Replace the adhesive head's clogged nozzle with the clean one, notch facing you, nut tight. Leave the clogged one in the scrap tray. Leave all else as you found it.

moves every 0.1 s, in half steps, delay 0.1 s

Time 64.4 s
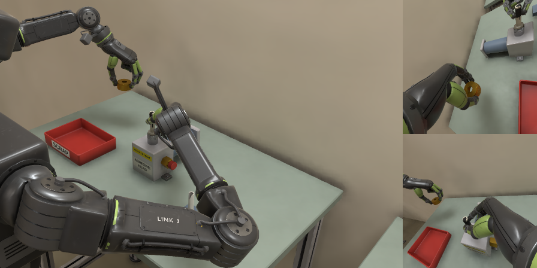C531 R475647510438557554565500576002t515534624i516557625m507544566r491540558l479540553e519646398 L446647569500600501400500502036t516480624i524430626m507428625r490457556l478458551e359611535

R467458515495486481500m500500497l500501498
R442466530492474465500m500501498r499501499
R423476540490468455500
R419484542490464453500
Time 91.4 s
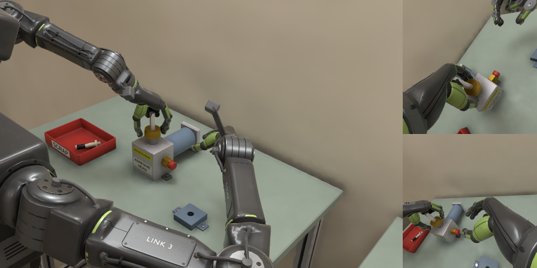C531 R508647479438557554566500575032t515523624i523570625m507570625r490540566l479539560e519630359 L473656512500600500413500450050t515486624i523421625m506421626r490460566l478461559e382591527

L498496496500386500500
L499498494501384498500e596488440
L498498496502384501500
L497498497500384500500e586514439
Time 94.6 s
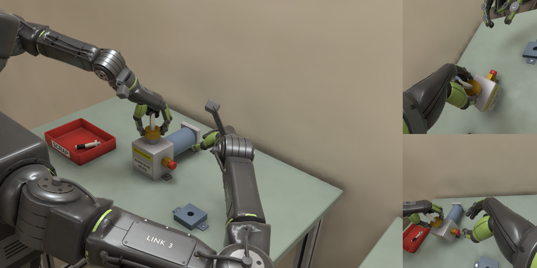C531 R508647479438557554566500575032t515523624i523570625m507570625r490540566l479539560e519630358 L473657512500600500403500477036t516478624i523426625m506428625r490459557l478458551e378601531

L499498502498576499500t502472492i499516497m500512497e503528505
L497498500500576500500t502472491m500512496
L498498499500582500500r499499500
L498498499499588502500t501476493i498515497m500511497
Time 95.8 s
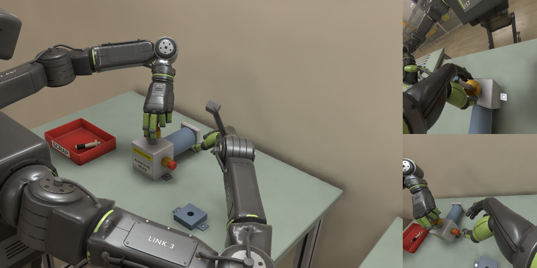C531 R508647479438557554566500575032t515523624i523570625m507570625r490540566l479539560e519630358 L474657512500600499511501599037t515479624i523427625m506429625r490457556l478458551e409617520

Li499514497
L494496501502496501500t502485497i499507499m500505499
L496496502502490501500t501500500i499500500m500500501
L497498503503464500500t501502500i500498500m500498500e467498522
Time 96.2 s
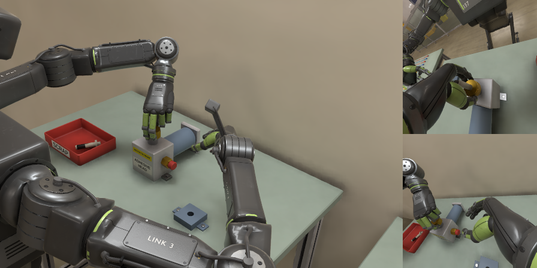C531 R508647479438557554566500575032t515523624i523570625m507570625r490540566l479539560e519630358 L474657512499600499511501599037t513479624i524427625m506428625r490457556l478458551e410617520

L499498504504422498500t501504500i500496500m500496500
L496498505501392498500t501506500i500493500m500494500r500501502l500501501e394496560
L493498505500384497500t501506500i500494500m500494500r500502506l500501503
L495498503500388497500t501503500i500498500m500497500r500501504
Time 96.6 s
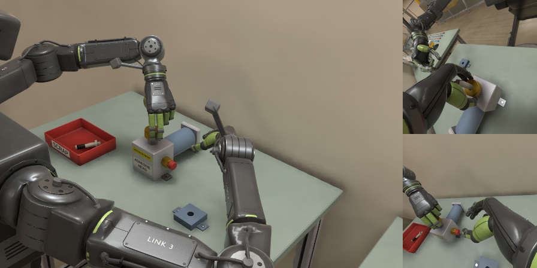C531 R508647479438557554566500575032t515523624i523570625m507570625r490540566l479539560e519630358 L474657512499600501462499592046t514484624i524422625m506424625r490457557l478459551e396616528

L497496500500398497500t501500500i500501500r500503504l501501506e427454520
L498498499500408497500r500502504
L496498499500416497500r500501504l500500503e463438498
L494500501500422497500l500500502
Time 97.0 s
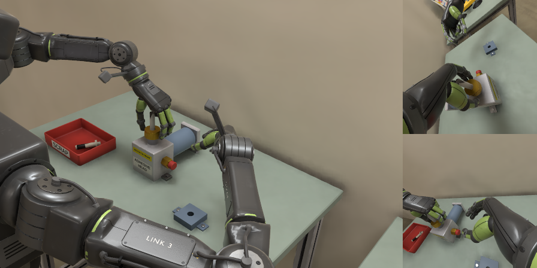C531 R508646479438557554566500575032t515523624i523570625m507570625r490540566l479539560e519630358 L473656513499600500408499540051t515486624i524420625m506420625r490460563l478460557e379608533

L494496501501426498500
L496498499501426498500r500500501
L497498497501424498500l501501501e520480488
L498496496500422500500e535514495
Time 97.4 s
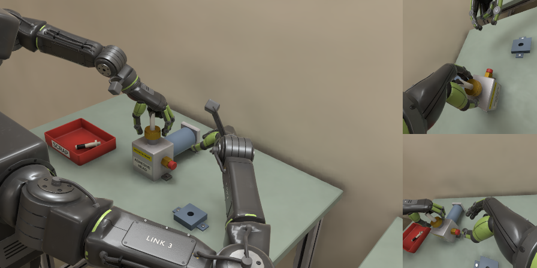C531 R508647479438557554566500575032t515523624i523570625m507570625r490540566l479539560e519630358 L473657513500600500401500484051t515486624i524420625m506420625r490460565l478460559e378595530

L498498496498410499500
L497498497500398497500
L497496497501390498500
L498498496502386501500
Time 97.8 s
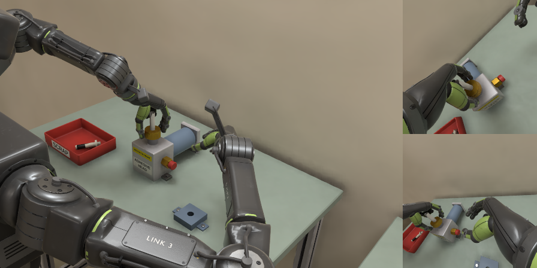C531 R508647479438557554566500575032t515523624i523570625m507570625r490540566l479539560e519630359 L473657512501600499433500426051t515486624i524420625m506420625r490460566l479461560e388595527

L497498495502384501500e596490437
L497500495500384500500e589494433
L497498497500382500500
L498498496500384500500
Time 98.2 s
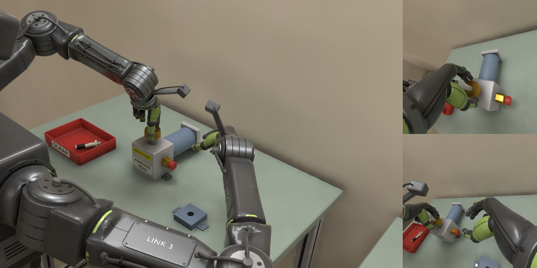C531 R508647479438557554566500575032t515523624i523570625m507570625r490540566l479539560e519630359 L473657512501600500512500401051t515486624i524420625m506420625r490460566l479461560e407593515

L497500495500384500500e565538450
L497500495499386502500e555516439
L498498496500420500500e538498448
L500494497501466498500
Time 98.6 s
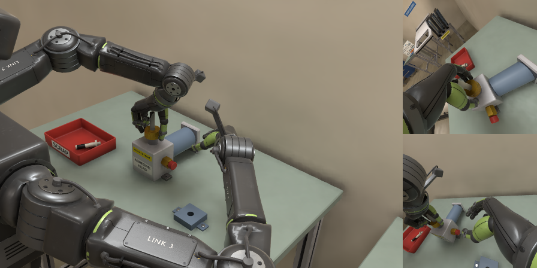C531 R508647479438557554566500575032t515523624i523570625m507570625r490540566l479539560e519630359 L473657511499600500584501446050t515486624i524420625m506420625r490460566l479461560e422598504

hold
hold
hold
hold
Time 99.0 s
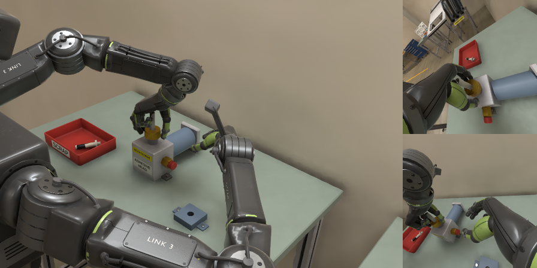C531 R508647479438557554566500575032t515523624i523570625m507570625r490540566l479539560e519630359 L473656511500600501591500459050t515486624i524420625m506420625r490460566l479461560e423598501

L497498500500502500500t500492500i500508500m500505500
Lt500490500i500511500
L496498499498504499500t500495500i500505500m500505500
L496500499498506499500t500501500i500499500m500505500
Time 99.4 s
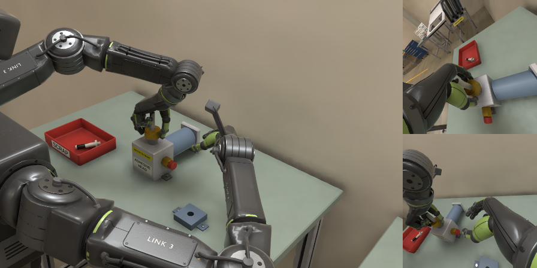C531 R508647479438557554566500575032t515523624i523570625m507570625r490540566l479539560e519630359 L473656511500600501591501458041t515480625i524425626m506424625r490460566l479461560e423598501

L497500500500512500500m500505500
L497498500500526500500t500491498i499506499m500503499l500500499e493508515
L497498500500562500500t502475494i499515497m500510496r500499498l500500498e475514539
L497498503500594500500t503463487i498521495m500517493r500500497l501500497
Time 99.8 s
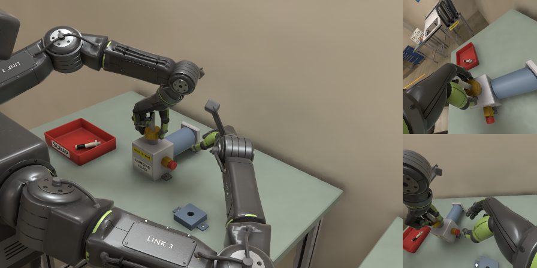C531 R508647479438557554566500575032t515523624i523570625m507570625r490540566l479539560e519630359 L473657511500600500586500448039t515480624i524425626m506427626r490460566l479461560e422598503

L496498505500610500500i498521495r500500497e446460541
L496498505500614500500t505463486i498522494m500518493r500500497l501499497
L498498506500614500500r500500497
L498498506499614502500t506466488i498519495m500516494r500500497l500500498
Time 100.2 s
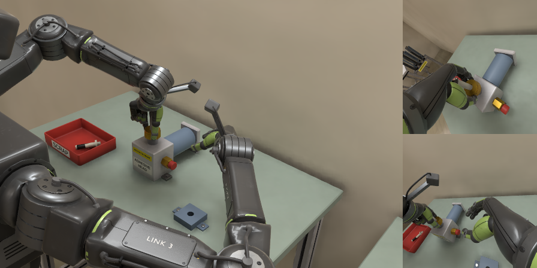C531 R508646479438557554566500575032t515523624i523570625m507570625r490540566l479539560e519630359 L473657511500600500525500403035t513478624i524427625m506428625r490460562l479461556e410593513

L501498506499612502500t506470490i497516496m500514495r500500497l500500498
L501498506500612500500t505474492i497514497m500511496l500500498
L499498504498610499500t504477493i498512497m500509497r500499497l500499498e411520548
L500500503498606499500t503479495i499510498m500507498l500499498
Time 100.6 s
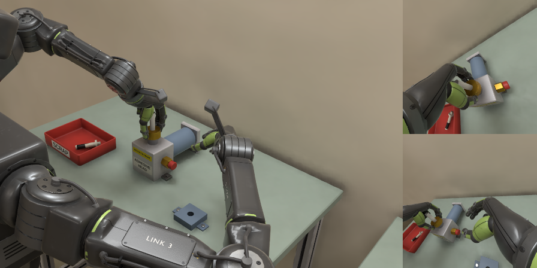C531 R508647479438557554566500575032t515523624i523570625m507570625r490540566l479539560e519630359 L473657512499600500444500417036t515479624i524427625m506429625r490460559l479460554e392594525

L500498503498594499500t502480495m500506498
L499498502498584499500t501477494i499511498m500507498r500499499l500499499
L500500500498580499500i499512498
L500498500500578500500t501473493i498514497m500510497r500498499
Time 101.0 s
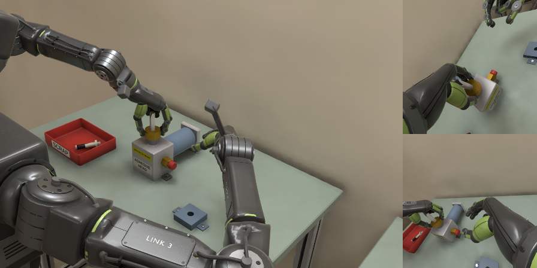C531 R508647479438557554566500575032t515523624i523570625m507570625r490540566l479539560e519630359 L473657512500600500403500476036t516479624i524427625m506429625r490459557l478459552e378601531

L500498500500576500500t501474493m500509497e502532507
L500500500500576500500t502472491i498515496m500511496
L500500500500582500500t501472492
L500500500500588500500t501473492m500510497e550542492
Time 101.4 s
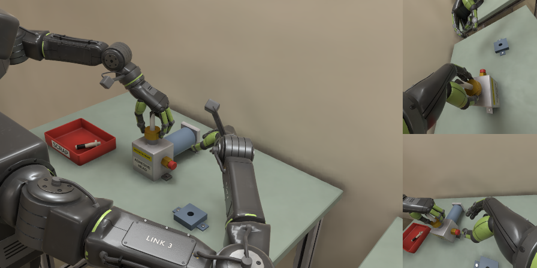C531 R508647479438557554566500575032t515523624i523570625m507570625r490540566l479539560e519630358 L473657513500600500405500532036t516479624i523426625m506429625r490457556l478459551e378608533

L498500499500596500500t501472492
L498500499499604502500
L498500499500612503500e606512450
L497500497502616501500
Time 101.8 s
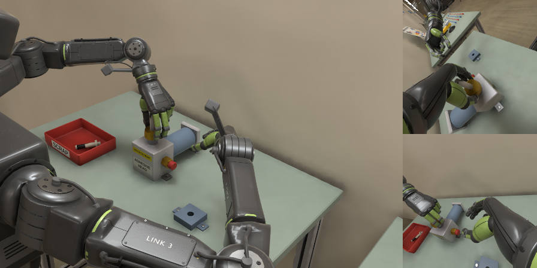C531 R508647479438557554566500575032t515523624i523570625m507570625r490540566l479539560e519630358 L474657513500600500449500586036t516478624i523426625m505428625r490457556l478459551e392617530

L494500498502594501500t500474492
L493498499500550503500
L494498501
Lt500477493i499514497m500509497
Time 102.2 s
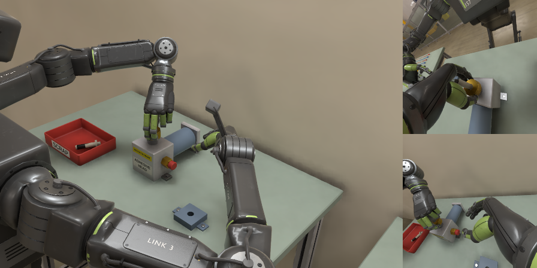C531 R508647479438557554566500575032t515523624i523570625m507570625r490540566l479539560e519630359 L474657512500600499511501599036t516478624i523426625m505428625r490457556l478459551e410617520

Lt500482495i499512498m501507498
L494498501502498501500t500490498i500507499m500504499
L494498501500492500500t501499500i500501500m500501500
L496500502501468498500t501502500i499498500m500499500
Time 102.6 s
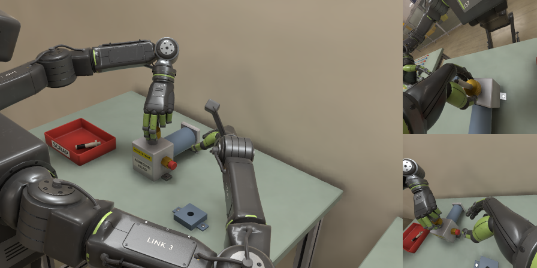C531 R508647479438557554566500575032t515523624i523570625m507570625r490540566l479539560e519630359 L474657512499600500511500599037t514478624i524426625m506427625r490457556l478459551e410617519

L497500503501426498500t501503500i499496500m500497500e427498548
L495500503500396500500t501507500i499493500m500494500r500501502l500501501
L495496503500386500500t501507500i500493500m500494500r500501504
L497496500500388497500t500504500i500497500m501497500l501502505e407478537
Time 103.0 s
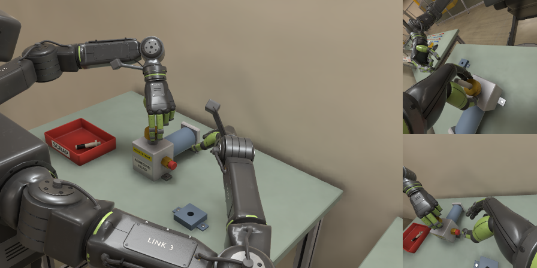C531 R508647479438557554566500575032t515523624i523570625m507570625r490540566l479539560e519631359 L474657513499600500463499593045t515482624i523421625m506424625r490458556l478459551e396617528

L497496497500400497500i500502500r500501506l501501504e423454522
L497496497500408497500t500499500
L496498499500416497500r500501505l500500502e463440498
L496496499500422497500r500500502
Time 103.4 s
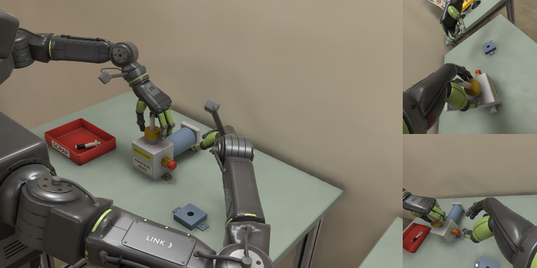C531 R508647479438557554566500575032t515523624i523570625m507570625r490540566l479539560e519630358 L473657513499600500409499541051t515486624i523419625m506420625r490459563l479461556e380608533

L496496499501424498500r500500502l500500502
L496498499501424498500
L497498497498424499500l500500502e520478488
L497498497498422499500e531516497
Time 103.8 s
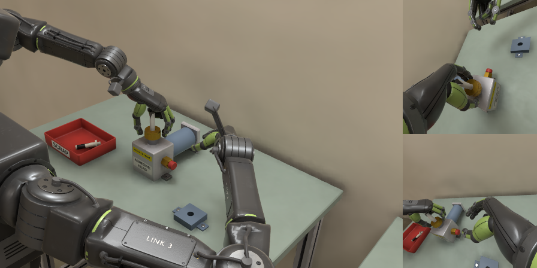C531 R508647479438557554566500575032t515523624i523570625m507570625r490540566l479539560e519630358 L473657513500600500401500485051t515486624i523420625m507420625r490460566l478461558e378595530

L498498499500412500500e553516489
L498498499501400498500
L498496496501390498500
L497496495500384500500e594482445
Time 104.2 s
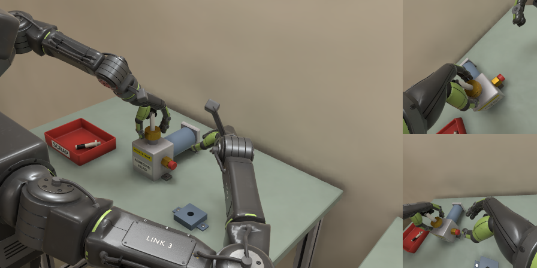C531 R508647479438557554566500575032t515523624i523570625m507570625r490540566l479539560e519630359 L473657512500600499431500428051t515486624i523420625m507420625r490460566l478461559e388596527

L498498496502384501500e595480435
L497498497502384501500
L497498497500384500500e582512438
L497500495500384500500
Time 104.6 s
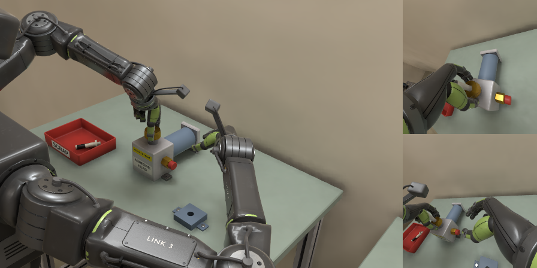C531 R508647479438557554566500575032t515523624i523570625m507570625r490540566l479539560e519630359 L473657512501600500510500400051t515486624i523420625m507420625r490460566l478461559e407593516

L498498493500384500500
L497500495499384502500e560522440
L497498497500416500500e539500449
L498494499501462498500
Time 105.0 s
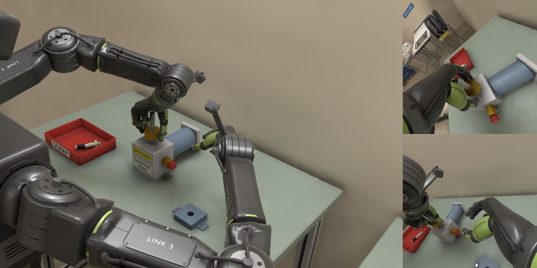C531 R508647479438557554566500575032t515523624i523570625m507570625r490540566l479539560e519630359 L473658511500600500583500444051t515486624i523420625m507420625r490460566l478461559e421599504

hold
L497498500
hold
Lt500499500i501501500m500501500
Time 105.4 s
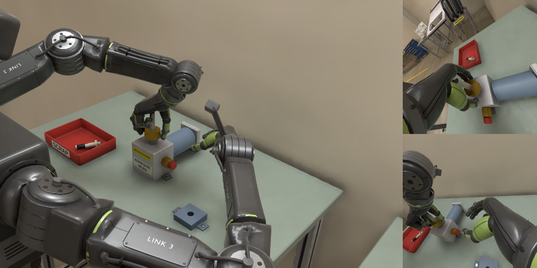C531 R508647479438557554566500575032t515523624i523570625m507570625r490540566l479539560e519630359 L473657511500600501591500459051t515486624i523420625m507420625r490460566l478461559e423598501

Lt500490500i501511500m500505500
L496500499500502500500m500505500
L496500499500504500500t500496500i500506500m500505500
L497498500500504500500t500502500i499499500m500505500
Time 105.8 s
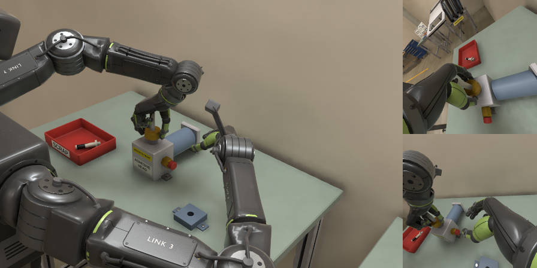C531 R508647479438557554566500575032t515523624i523570625m507570625r490540566l479539560e519630359 L473657511500600501591500458040t515480624i525425626m507424625r490460566l478461559e423598501

L497498500500510500500t500500499i499503500m500501500
L497500500500518500500t501482496i499512497m500507497r500500498l501500499e495504509
L497500500498546499500t503467490i498519495m499515494r500500497l501500497e481508529
L496498502498582499500t503468490i498520495m499516494e465500546
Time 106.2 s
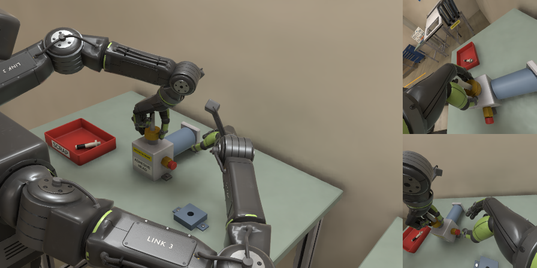C531 R508647479438557554566500575032t515523624i523570625m507570625r490540566l479539560e519630359 L473657511500600501587501451038t515480624i524426626m506427625r490459566l479461559e423598502

L497498503500606500500t503465488i497521494m499517494r500500497l501500497e450470542
L496498505500614500500t504462485i497523493m500518493r499500497
L496498505500612500500t505461485l500500498
L496498505500612500500t505464487i498521494m500516494r500500497l500500498
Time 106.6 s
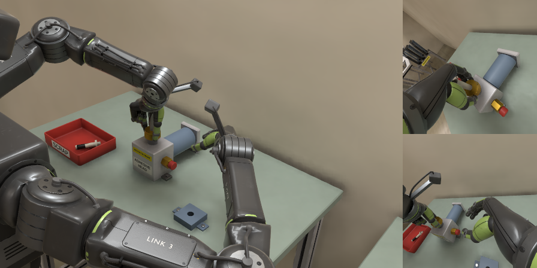C531 R508647479438557554566500575032t515523624i523570625m507570625r490540566l479539560e519630359 L473657511500600500533500406036t514479624i523427625m505428625r490460562l479461555e412594512

L498498506499612502500t504467489i499519495m500514495l500500498
L499498504499612502500t503470491i499517496m500512496r500499497l500499498e413508555
L499498504500610500500t502473492i499516496m500510497l500499498
L499500504500606500500t502475493i498514497m500509497r500499498
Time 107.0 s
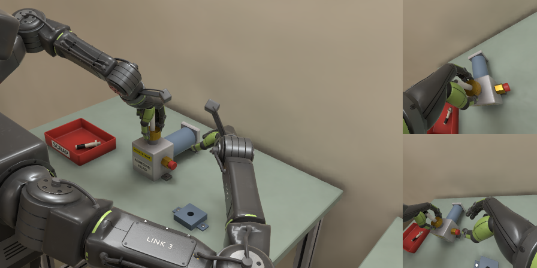C531 R508646479438557554566500575032t515523624i523570625m507570625r490540566l479539560e519630359 L473657512500600499450499413036t515479624i524427625m506429625r490460559l479460553e394594524

L499500504500600500500t502478495i498512498m500508498r500499498l500499499e431528534
L499500504498588499500t501479495m500507498
L499500504497580500500r499499499l500499499
L499500504497576500500i499513497r499498499
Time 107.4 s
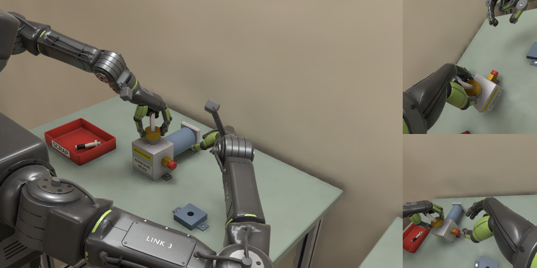C531 R508647479438557554566500575032t515523624i523570625m507570625r490540566l479539560e519630359 L473657512500600500405500470037t516479624i524427626m506428625r490458556l478459551e379599531

L499500502497576500500t500476494i499514497m500509498e494538511
L499500502497576500500t501474493i498516496m500510497r500499500
L499500502499578502500t501473492
L499500502499584502500e542544496
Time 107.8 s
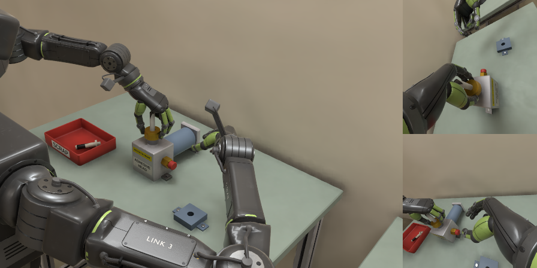C531 R508647479438557554566500575032t515523624i523570625m507570625r490540566l479539560e519630358 L473657512500600500404500527036t516479624i524427626m506428625r490457556l478458551e378608533

L499500502499592502500t500474492
L499500502497600503500
L499500502497608503500e600518458
L497500500497614503500
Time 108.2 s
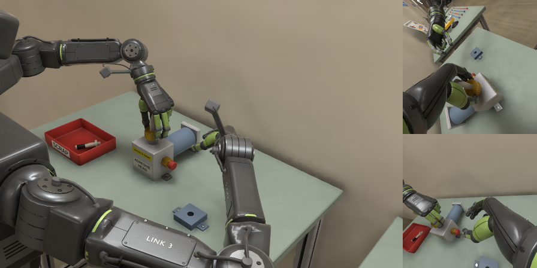C531 R508647479438557554566500575032t515523624i523570625m507570625r490540566l479539560e519630358 L474657512500600501442499582036t516478624i524426626m506428625r490457556l478458551e390616531

L496500499500606503500
L496500499500566503500
L496500499500526503500
hold
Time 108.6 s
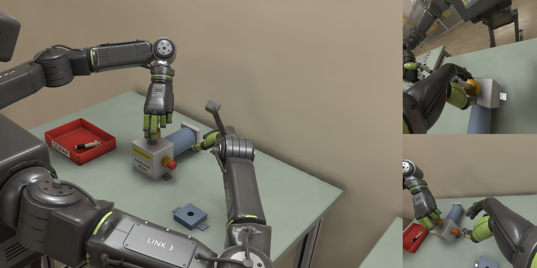C531 R508647479438557554566500575032t515523624i523570625m507570625r490540566l479539560e519630359 L474657512501600500509500600036t516478624i524426626m506427625r490457556l478458551e409617520

hold
L494498501499494502500t500481495i499513497m500509497
L494498501499480502500t500494499i500505499m500503499
L496498502502446501500t501501500i500499500m500499500e448494535
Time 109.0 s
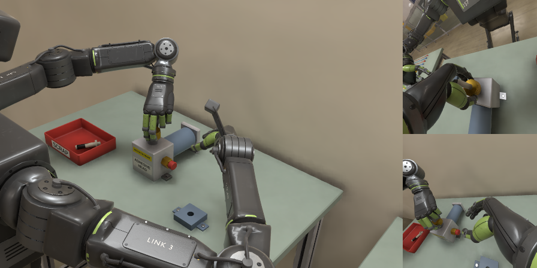C531 R508647479438557554566500575032t515523624i523570625m507570625r490540566l479539560e519630359 L474657512500600500510500599036t515478624i524426626m506427625r490457556l478458551e410617520

L497498503503412500500t502503500i499496500m500497500
L496498502500394500500t501504500i499495500m500496500
L496498502498392499500t500507500i499495500m500494500r500502503l500502504e402488544
L497498500498396499500t500505500m500496500r500501503l500501503
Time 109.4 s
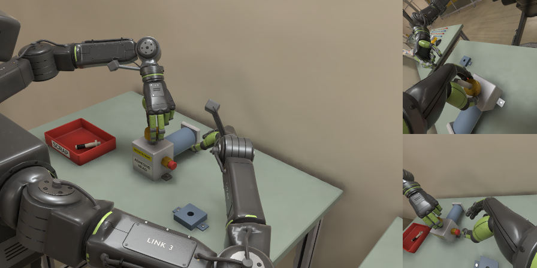C531 R508647479438557554566500575032t515523624i523570625m507570625r490540566l479539560e519631359 L473658513499600501455499590044t515481624i524421626m506423625r490457556l478458551e394617529

L497496497500402497500i501500500m500499500r500502506l501502506e432452516
L495496496500410497500i500502500r500501504l501501504
L494496498500420497500i500502500l500500503e467438496
L496498499498426499500r500500502l500500502
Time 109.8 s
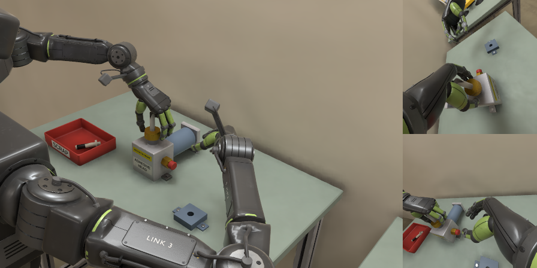C531 R508646479438557554566500575032t515523624i523570625m507570625r490540566l479539560e519630358 L473657513499600501407499537051t515486624i524420626m506420625r490459562l478461557e379607533

L497498500498426499500r500500502
L497498497500426497500r500500502
L497498497501424498500r500500502l501500501e523490491
L497496497500412500500e542516493
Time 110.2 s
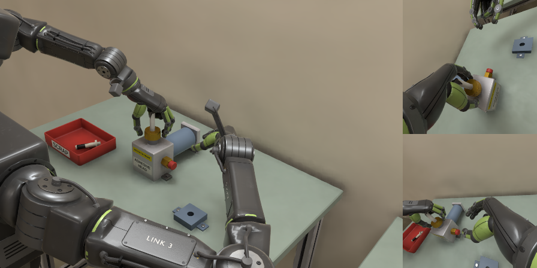C531 R508647479438557554566500575032t515523624i523570625m507570625r490540566l479539560e519630358 L473658512500600500402500482051t515486624i524421626m506420625r490459564l478461559e378596530

L498498499498398499500
L498498499501394498500r500501501
L497496497501392498500
L498496496500390500500e590488447
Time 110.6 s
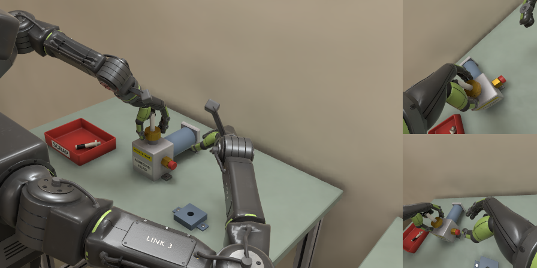C531 R508647479438557554566500575032t515523624i523570625m507570625r490540566l479539560e519630359 L473658512501600499437500422051t515486624i524421626m506420625r490459566l479461559e390596526

L498498496500390500500e591484437
L497500497502392501500
L495500496500392503500e573512443
L497500495499392502500
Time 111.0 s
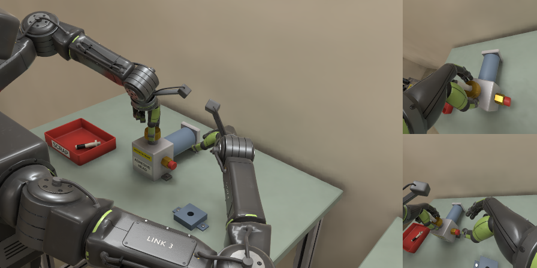C531 R508647479438557554566500575032t515523624i523570625m507570625r490540566l479539560e519630359 L473657512501600501514501401051t515486624i524421626m506420625r490460566l479461559e408594515

L498496496500398500500
L498498496500434500500
L497498497500474500500
hold
